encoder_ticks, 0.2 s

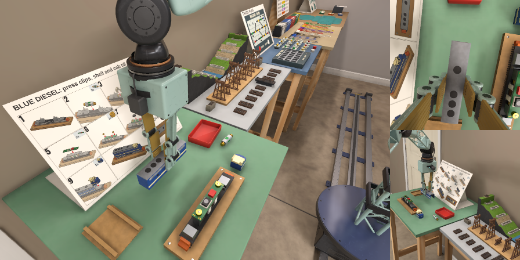R joints 47 66 54 1 60 -48, 735 -763 98, 0 2 -100, -1 100 2, 34. Torso joints 248. Camera 1024 -483 505, -66 -42 -62, -54 84 1
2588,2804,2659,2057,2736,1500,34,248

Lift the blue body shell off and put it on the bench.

2607,2845,2603,2052,2740,1484,26,248
